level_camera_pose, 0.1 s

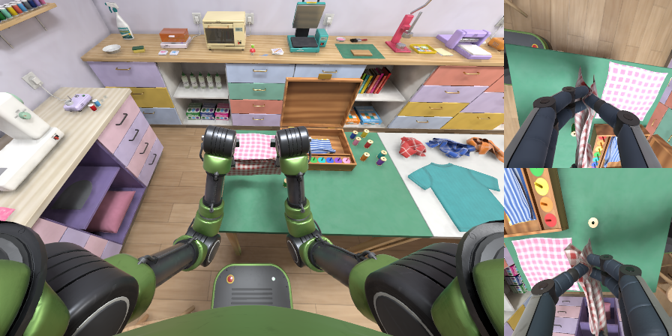R 108 542 411, 0 99 13, -5 13 -99, 0, tips 0 -7 144, 12 7 146, -12 8 146. L -84 543 413, 0 99 13, -3 -13 99, 0, tips 0 3 145, 12 -8 146, -12 -7 147. Base. Head 0 55. Camera 1533, 0 82 57, 100 0 0
R527636353500599513495513401000t500500500i500500500m500500500 L479636353500599513497487599000t500500500i500500500m500500500 B500500500 E500500

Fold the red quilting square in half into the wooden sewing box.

R527635354500599514494514401000t500531478i500475485m500473485 L479635355500599514497486599000t500468477i500525485m500527485
